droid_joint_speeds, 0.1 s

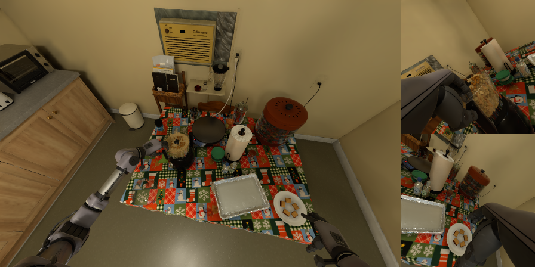R joints -38 64 133 18 -51 52, 360 -386 326, 0 0 -100, 100 0 0, 96, tips 15 -12 123, 26 105 124, 5 106 125, -16 106 122, -40 102 103. L joints -5 36 101 65 -39 -34, 511 365 265, 35 -19 -92, -81 42 -40, 28, tips 15 -25 124, 22 -67 126, 5 -68 125, -12 -43 56, -28 -40 51. Torso joints 733. Base. Head 20 55. Camera 228 25 995, 54 20 -82, 34 -94 0

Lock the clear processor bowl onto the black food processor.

[0.00, 0.00, 0.00, 0.00, 0.00, 0.00, 0.00, 0.000, 0.000, 0.000, 0.000, 0.000, 0.000, 0.000, 0.000, 0.000, 0.000, 0.000, 0.000, 0.000, 0.000, 0.000, 0.00, 0.00, 0.00, 0.00, 0.00, 0.00, 0.87, 0.000, 0.000, 0.000, 0.000, 0.000, 0.000, 0.000, 0.000, 0.000, 0.000, 0.000, 0.000, 0.000, 0.000, 0.000, 0.000, 0.000, 0.000, 0.00, 0.00, 0.00]
